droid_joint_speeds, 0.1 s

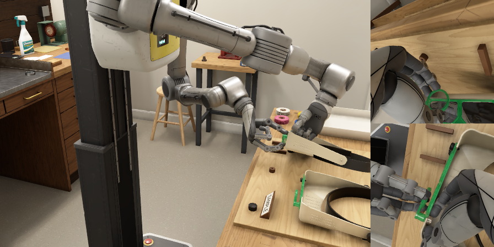R joints 77 -3 -88 53 96 -102 2, 511 42 972, -45 -82 -35, -3 41 -91, 7, tips 17 34 122, 18 67 124, 7 46 80, -10 43 71. L joints -10 15 -45 124 -10 -50 -104, 481 67 953, 99 -1 -17, 12 74 66, 29, tips 15 -27 134, 26 -73 135, 9 -71 135, -11 -47 60. Torso joints 880. Base. Camera 571 -1009 1466, -33 85 -40, 93 36 0

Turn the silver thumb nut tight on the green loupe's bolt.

[0.00, 0.00, 0.00, -0.01, 0.00, 0.00, 0.00, 0.93, 0.000, 0.000, 0.000, -0.003, -0.010, 0.004, 0.000, 0.000, 0.000, 0.000, 0.000, 0.000, -0.18, 0.10, 0.24, -0.21, 1.32, 1.56, 0.45, 0.87, 0.000, 0.000, 0.010, 0.000, 0.000, 0.000, 0.000, 0.000, 0.000, 0.000, 0.000, 0.000, 0.000, 0.000, 0.000, 0.00]
